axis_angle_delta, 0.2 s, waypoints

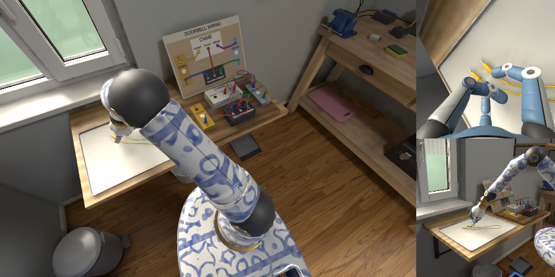R 584 312 879, 46 26 -85, -73 -42 -53, 29, tips 0 28 103, 17 10 133, -17 10 133. Base. Camera 6 126 1539, 51 -19 -84, -35 -94 0

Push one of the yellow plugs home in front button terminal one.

position: 1.2 0.7 -1.8; rotation: 0.20 -0.06 0.98 2.4; gripper: 2.9; thumb: 0.0 0.0 0.0; index: 0.0 0.0 0.1; middle: 0.0 0.0 0.0
base: 0.0 0.0 0.0
